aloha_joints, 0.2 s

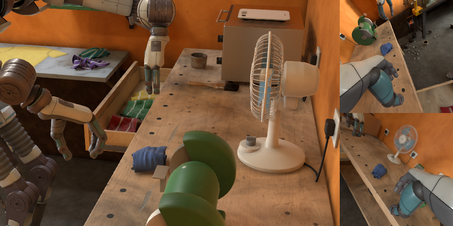R joints 109 103 -95 113 102 -41 -23, 532 -567 1004, 8 4 -100, 90 42 9, 43, tips 21 26 153, 30 90 155, 6 90 155. L joints 93 32 -71 110 79 -81 -6, 604 -27 993, -6 25 -97, -17 95 26, 58, tips 21 -19 153, 30 -97 155, 6 -98 155. Torso joints 478. Base. Camera 956 -1598 1614, -16 89 -42, 98 18 1
[1.624, 0.556, -1.243, 1.917, 1.381, -1.416, -0.099, 0.49, 0.021, -0.019, 0.153, 0.030, -0.097, 0.155, 0.006, -0.098, 0.155, 1.897, 1.805, -1.658, 1.980, 1.789, -0.716, -0.398, 0.36, 0.021, 0.026, 0.153, 0.030, 0.090, 0.155, 0.006, 0.090, 0.155, 0.478, 0.000, 0.000, 0.000]

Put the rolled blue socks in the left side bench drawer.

[1.641, 0.463, -1.261, 1.853, 1.343, -1.414, -0.055, 0.53, 0.021, -0.018, 0.153, 0.030, -0.099, 0.155, 0.006, -0.099, 0.155, 1.898, 1.806, -1.657, 1.981, 1.791, -0.716, -0.399, 0.37, 0.021, 0.027, 0.153, 0.030, 0.090, 0.155, 0.006, 0.090, 0.155, 0.477, 0.000, 0.000, 0.000]
